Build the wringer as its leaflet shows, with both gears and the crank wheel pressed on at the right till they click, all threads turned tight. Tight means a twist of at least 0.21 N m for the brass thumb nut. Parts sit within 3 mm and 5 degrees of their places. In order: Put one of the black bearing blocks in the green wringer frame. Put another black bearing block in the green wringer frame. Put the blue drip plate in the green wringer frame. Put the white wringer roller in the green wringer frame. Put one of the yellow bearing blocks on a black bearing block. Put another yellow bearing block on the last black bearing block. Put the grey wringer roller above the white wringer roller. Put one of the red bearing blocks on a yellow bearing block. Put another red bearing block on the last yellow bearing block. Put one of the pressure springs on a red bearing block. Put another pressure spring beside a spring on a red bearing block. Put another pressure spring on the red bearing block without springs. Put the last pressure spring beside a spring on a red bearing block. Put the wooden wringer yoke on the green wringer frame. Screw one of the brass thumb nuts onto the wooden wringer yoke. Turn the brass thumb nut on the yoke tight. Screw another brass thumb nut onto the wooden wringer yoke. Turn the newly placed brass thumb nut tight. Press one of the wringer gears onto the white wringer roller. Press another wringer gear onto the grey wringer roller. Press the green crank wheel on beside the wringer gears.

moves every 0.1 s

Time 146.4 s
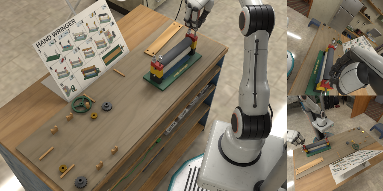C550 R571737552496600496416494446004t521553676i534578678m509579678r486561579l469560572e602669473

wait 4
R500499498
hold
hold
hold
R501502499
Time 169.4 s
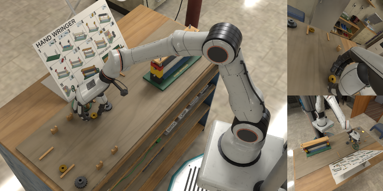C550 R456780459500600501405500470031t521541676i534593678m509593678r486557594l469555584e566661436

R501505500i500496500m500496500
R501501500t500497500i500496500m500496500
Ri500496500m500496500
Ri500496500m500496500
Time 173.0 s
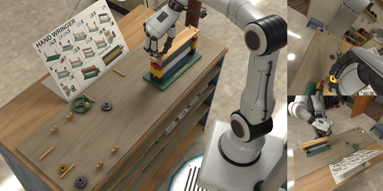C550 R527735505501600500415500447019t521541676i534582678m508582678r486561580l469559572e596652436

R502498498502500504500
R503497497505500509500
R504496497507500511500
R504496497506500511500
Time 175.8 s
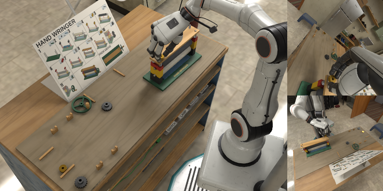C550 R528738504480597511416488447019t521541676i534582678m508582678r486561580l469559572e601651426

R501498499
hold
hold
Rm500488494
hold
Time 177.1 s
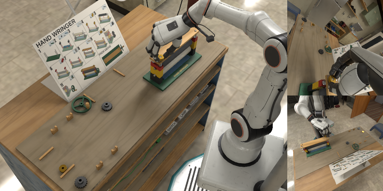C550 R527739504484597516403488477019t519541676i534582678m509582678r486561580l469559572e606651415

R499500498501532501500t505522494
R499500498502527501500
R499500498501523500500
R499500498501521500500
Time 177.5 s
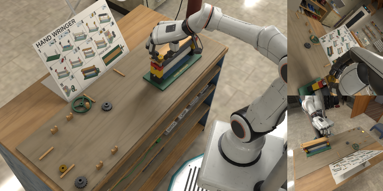C550 R527739504493597521402489518019t520542676i534582678m509582678r486561580l469559572e613652402

R499500498501520500500
R500500498501517500500
R500500498501515500500
R499500498500514501500
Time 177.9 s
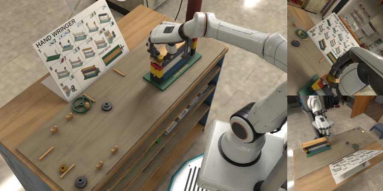C550 R527739505499597523411488544019t520542676i534582678m509582678r486561580l469559572e619654399

R499500498500514500500
R499500498500514500500t506522494m499486494
R499500498500514500500
R499500498500515500500
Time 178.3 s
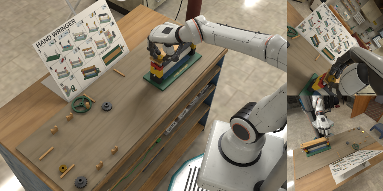C550 R527739505503597523422488562019t521542676i534582678m509583678r486561580l469559572e622654400

R499501498501516500500
R499500498501515500500
R499500498500515499500
R498501499499517499500
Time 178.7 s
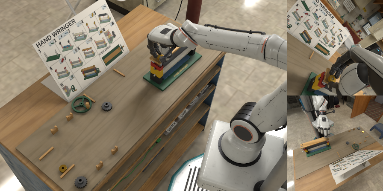C550 R527739505508597522439487578019t521543676i534583678m509583678r486561580l469559572e623654403

R498501499500524499500
R498500499500530500500
R498500500500535500500
R498500501500538499500
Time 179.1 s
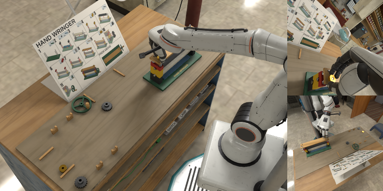C550 R527739505516597516477487597019t522543676i534583678m509582678r486561580l469559572e615651412

R498500501500540498500
R498500501500540498500
R499501501500541499500
R499501501499541499500
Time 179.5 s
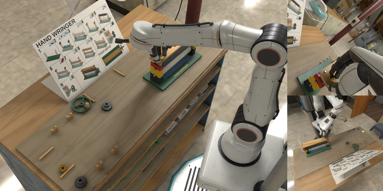C550 R527739505522597505537487592019t523543676i534584678m509582678r486561580l469559572e594651424

R500500501499541499500
R500501501499540499500t502520494i497486495
R500501501499540499500
R501501501499541499500
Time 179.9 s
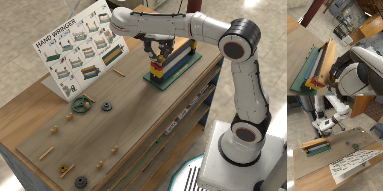C550 R527739505521597491583487554019t524543676i534584678m509581678r486561580l469559572e575657436

R501501501499537499500
R501501500499531499500
R501501500499524500500
R501501500499517500500t500519495i497488496m499489495
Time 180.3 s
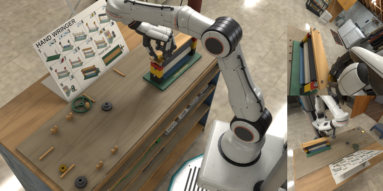C550 R528739505514597482599487509019t524543676i534584678m509581677r486561580l469559572e567663446

R501500498503507502500t500508498i499494498m499495498
R501500496508500506500t501500500i500501500m500501500
R501501495511496508500t501499500
R501501495512494509500t500498500i500502500m501501500
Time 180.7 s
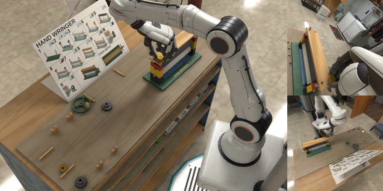C550 R528739505507599492600493504022t524541676i534586679m509583678r486561580l469559572e572660442

R500500496509489508500t500498500i500502500m500501500
R500498498504479505500t500496500i500503500m500503500
R500497499501470501500t499497500i499507499m500510500r500497504l500498505
R500496500500463500500t498499501i499507499m500511500r500498505
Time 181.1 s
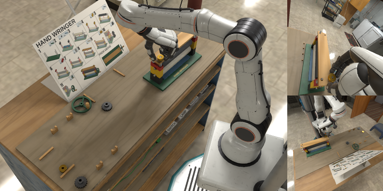C550 R527739504501600500594499533030t524538676i534591679m509588678r486561581l469559573e582654433

R500496500501460501500t498502501i499505499r500497509l501497509
R501497500501459501500t498502500i500501500m499501500r500500506l501499505
R501498499501459501500i500498500r500500505l500500504
R501498499501460501500m500498500r500500503l500500503
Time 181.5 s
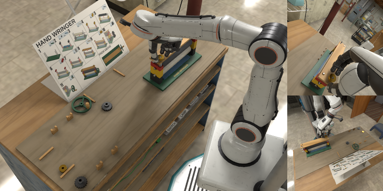C550 R527738504501600500557500582034t521539677i534595678m509595678r486559589l469556581e598651422

R502498500501459501500r500500503
R502499500500459501500
R501499500501461501500r500499502l501500502
R501498500501465502500
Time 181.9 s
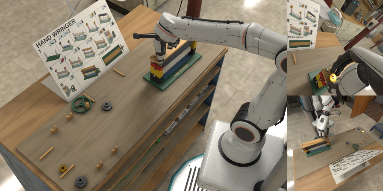C550 R527739504502600500498500600033t521539676i534593678m509594678r486558592l469556584e613651412

R501498500500468502500
R501499500501472502500r500500501
R501499501501476501500
R501499501500478501500
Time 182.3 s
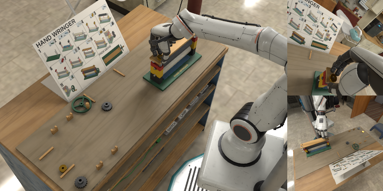C550 R527738504502600500456501590033t521539676i534593678m509594678r486557594l470556585e617652406

R501499501500479502500
R501499501500479502500
R501499501500479501500
R501499501500480501500
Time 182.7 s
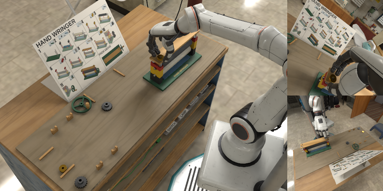C550 R527738504501600501432500573033t521539676i534593678m509594678r486558594l470556585e615652404

R500500501500479501500
R500500500499477500500
R500500501499477500500
R500499501499476501500
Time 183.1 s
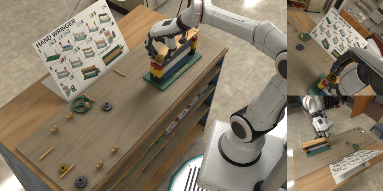C550 R527738504502600501409501542033t521539676i534593678m509594678r486558594l470556585e611651408

R500500500499472501500
R500502500499469501500
R500503501499468500500t500504500i500496500m500495500
R500502501498470500500
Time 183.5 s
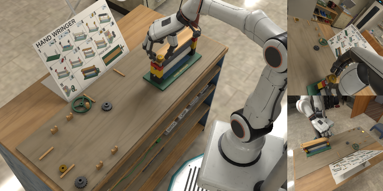C550 R527739504500600502400500504033t521539676i534593678m509594678r486558594l470556585e604650419

R500502500498475500500t500504500i500495500m500495500
R500501500499483500500t500499500i500495500m500496500
R500500500499491500500t500505498i500498499m500498499r500500499l500500499
Rt500514496i499496498m499495497r500500496l500500496
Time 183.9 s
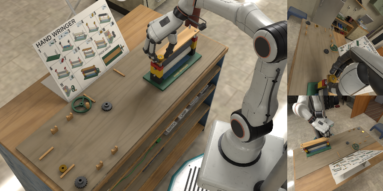C550 R527740504500600502404500471025t522541677i534586678m509587678r486558594l470556585e600651427

Rt501524493i499493497m499492496l501500496
Rt501524493i499492497m499491496r500500496l501501496
Rr499500496l501501496
R498499500499503500500t502531489i498488496m500486494r499500496
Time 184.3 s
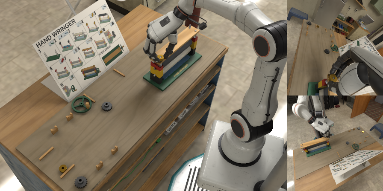C550 R528740505500600501405500470020t523544676i533585676m508586677r486557589l470556581e600651428

R499499500499507500500t502533488i498487496m500485494r500501496l500501497
R499499500500515500500t502534488r500501496l500501497
R499499499501523500500r500501496l500501497
R499499499501528500500t502533488i497488496r500501496l500501497
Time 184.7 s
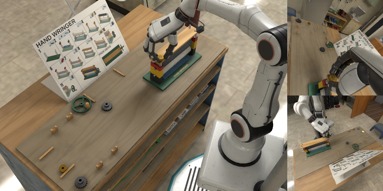C550 R528740505501600500400501491019t522545676i534584676m509586677r486558583l469558576e602650422

R499499500500532500500t502530489i497490496m499486494l500501497
R500499500501532501500t502528491i498491497m499487495r500502498
R500499499501529501500t501526491i498491497m499488495r499502498l500501498
R500499499501526500500t501525492m500489495
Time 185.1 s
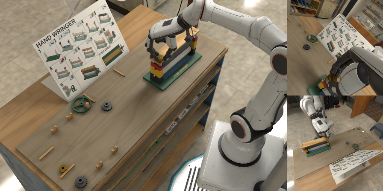C550 R528740505500600500405501532019t522545676i533585677m508587677r486560581l469559573e609651410

R500500500501524499500t502524492i498492497r499501499
R500500500501523500500t502523493m500489495
R500499499501522500500t502522493
R500499499501521500500t502523492i498491497
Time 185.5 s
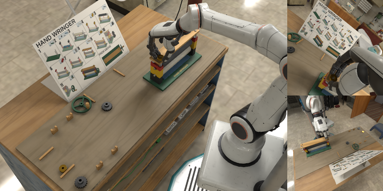C550 R527740504500600499426500567020t522545676i533585677m509588677r485561579l469560572e614652405

R500500500501520499500t502524492i498490497m500487495
R500499500501521499500
R501499499500521499500t502526491i498489496m499486494
R501500499500522499500
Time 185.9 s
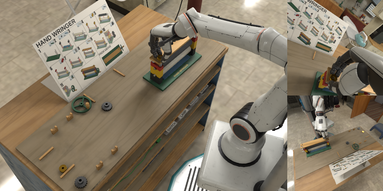C550 R527740504500600500451500587020t522546676i533586677m509588677r485561579l469560572e617653405

R501500500500523499500t502525492
R501500499500526499500
R501499499500530499500i498488496
R501500500500534499500
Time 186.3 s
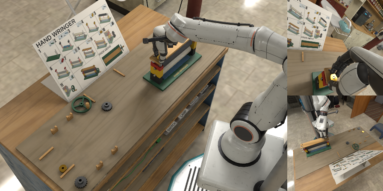C550 R527739504499600501490499599019t522546676i533586677m508588677r485561579l469560572e616652410

R501500500500538499500
R501499499499540499500
R501500499499541498500t501523492m500487495
R501500499498540498500
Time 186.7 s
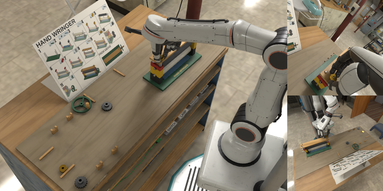C550 R527739505499600501541499591019t523546676i534586677m508587677r485561579l469560572e602650420

R501500499498540499500
R502500499499539499500
R502500498499540499500t500522493i498488496
R501500498498538499500
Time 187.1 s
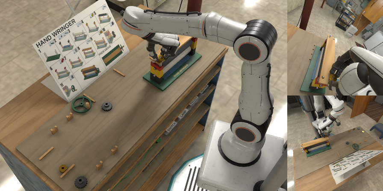C550 R527739505500600502587499550019t523546676i534586677m508587677r485561579l469560572e585653431

R501500498498532500500m500488495
R501500498499525500500
R501499497499518500500t499521493
R501499497t500511497i498494498m500494498
